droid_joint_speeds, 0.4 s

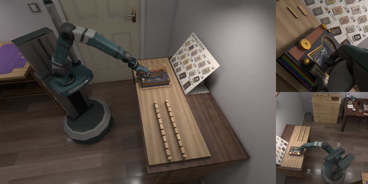R joints -36 26 98 18 -12, 549 369 64, 9 -8 -99, 70 71 1, 7, tips 17 29 106, 18 58 108, 7 44 66. Torso joints 486. Base. Camera 991 -230 811, -41 49 -77, 78 63 -2

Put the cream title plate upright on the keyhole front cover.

[0.00, 0.00, 0.00, 0.00, 0.00, 0.87, -0.001, -0.016, 0.006, -0.002, 0.020, 0.004, 0.000, 0.000, -0.003, 0.000, 0.000, 0.000, 0.000]
